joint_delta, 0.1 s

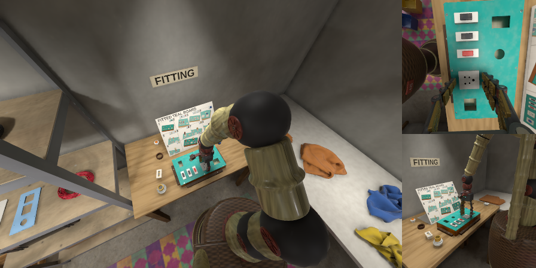R joints -19 3 40 113 0 24 88, 410 130 79, 0 0 -100, 94 34 0, 70. Torso joints 262. Base. Camera 47 186 908, 59 -5 -80, -8 -100 0

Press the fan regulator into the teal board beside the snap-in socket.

R507480487509495520498500 B500500500
